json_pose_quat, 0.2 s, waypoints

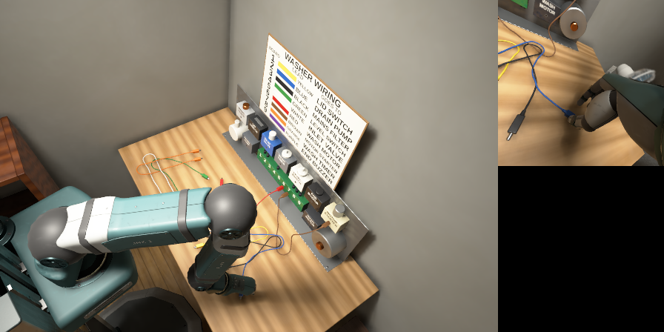R 364 -226 43, 8 7 -99, 67 -74 0, 15, tips 15 26 124, 16 68 125, 6 44 74. Base. Camera 110 -425 1134, 44 40 -80, 73 -68 7
{"arm": {"position": [0.364, -0.226, 0.043], "rotation": [0.020, -0.933, -0.357, -0.052], "gripper": 0.015, "thumb": [0.015, 0.026, 0.124], "index": [0.016, 0.068, 0.125], "middle": [0.006, 0.044, 0.074]}, "base": [0.000, 0.000, 0.000]}

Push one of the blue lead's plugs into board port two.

{"arm": {"position": [0.364, -0.225, 0.023], "rotation": [0.020, -0.931, -0.362, -0.049], "gripper": 0.013, "thumb": [0.015, 0.028, 0.124], "index": [0.016, 0.066, 0.125]}}
